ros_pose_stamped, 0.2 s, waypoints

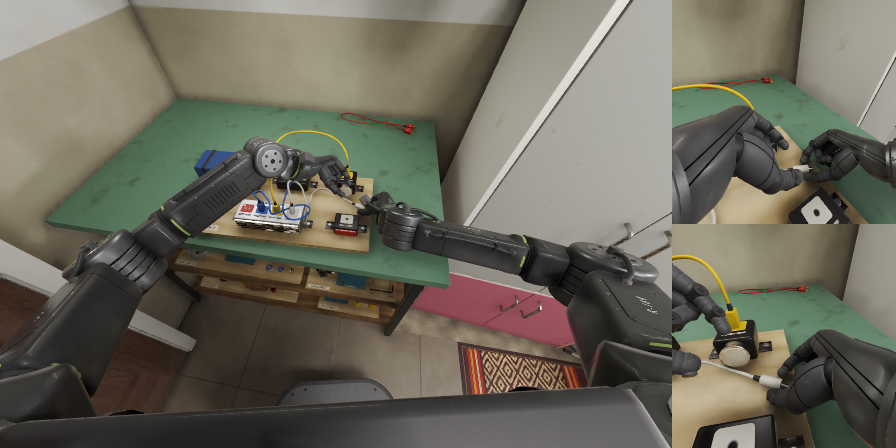R 553 -98 28, 42 54 -73, 79 -61 0, 9, tips 13 25 104, 13 55 105, 5 37 62, -9 34 55, -18 33 50. L 556 -46 102, -29 -61 -73, -90 43 0, 16, tips 12 -19 104, 13 -60 105, 5 -37 62, -8 -34 55, -18 -33 50. Base. Head -3 53. Camera 128 -4 533, 60 -3 -80, -5 -100 0
right_pose: {position: {x: 0.5526, y: -0.0981, z: 0.0282}, orientation: {x: -0.835, y: -0.409, z: -0.330, w: 0.162}}
right_gripper: {position: 0.0085}
right_thumb: {thumb_x: 0.0132, thumb_y: 0.0245, thumb_z: 0.1042}
right_index: {index_x: 0.0131, index_y: 0.0545, index_z: 0.1051}
right_middle: {middle_x: 0.0054, middle_y: 0.0368, middle_z: 0.0624}
right_ring: {ring_x: -0.0086, ring_y: 0.0342, ring_z: 0.0553}
right_little: {little_x: -0.0176, little_y: 0.0327, little_z: 0.0496}
left_pose: {position: {x: 0.5561, y: -0.0456, z: 0.1024}, orientation: {x: 0.497, y: -0.787, z: 0.195, w: 0.310}}
left_gripper: {position: 0.0165}
left_thumb: {thumb_x: 0.0124, thumb_y: -0.0192, thumb_z: 0.1044}
left_index: {index_x: 0.0129, index_y: -0.0598, index_z: 0.1054}
left_middle: {middle_x: 0.0050, middle_y: -0.0367, middle_z: 0.0621}
left_ring: {ring_x: -0.0080, ring_y: -0.0339, ring_z: 0.0552}
left_little: {little_x: -0.0180, little_y: -0.0326, little_z: 0.0501}
base: {forward: 0.0000, left: 0.0000, turn_left: 0.000}
head: {pan: -0.049, tilt: 0.928}

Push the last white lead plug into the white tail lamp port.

right_pose: {position: {x: 0.5526, y: -0.0979, z: 0.0277}, orientation: {x: -0.835, y: -0.409, z: -0.330, w: 0.162}}
right_gripper: {position: 0.0118}
right_thumb: {thumb_x: 0.0130, thumb_y: 0.0229, thumb_z: 0.1046}
right_index: {index_x: 0.0131, index_y: 0.0558, index_z: 0.1051}
right_middle: {middle_x: 0.0054, middle_y: 0.0368, middle_z: 0.0629}
right_ring: {ring_x: -0.0087, ring_y: 0.0344, ring_z: 0.0554}
right_little: {little_x: -0.0180, little_y: 0.0327, little_z: 0.0497}
left_pose: {position: {x: 0.5561, y: -0.0457, z: 0.1023}, orientation: {x: 0.497, y: -0.787, z: 0.195, w: 0.310}}
left_gripper: {position: 0.0166}
left_index: {index_x: 0.0122, index_y: -0.0605, index_z: 0.1059}
left_ring: {ring_x: -0.0080, ring_y: -0.0338, ring_z: 0.0552}
left_little: {little_x: -0.0173, little_y: -0.0323, little_z: 0.0499}
base: {forward: 0.0000, left: -0.0001, turn_left: 0.000}
head: {pan: -0.046, tilt: 0.928}
